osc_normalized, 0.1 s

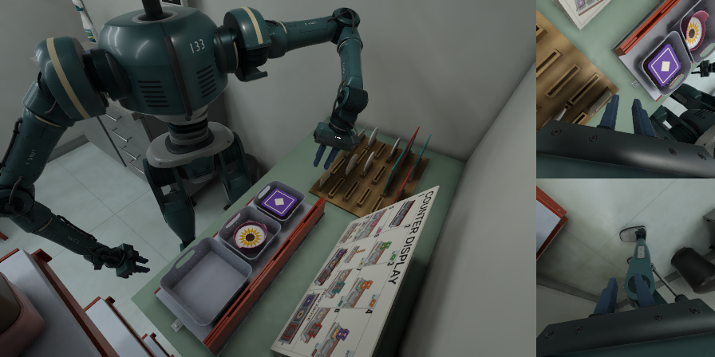R 114 -315 565, -7 41 -91, -100 2 8, 30. L 297 327 961, -1 -34 -94, -49 -82 30, 24. Base. Camera 765 -76 1509, -64 30 -71, 45 89 -3

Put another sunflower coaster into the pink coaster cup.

[0.000, 0.000, 0.000, 0.000, 0.000, 0.000, 0.46, -0.014, 0.101, 0.000, 0.054, -0.020, -0.100, 0.57, 0.000, 0.000, 0.000]
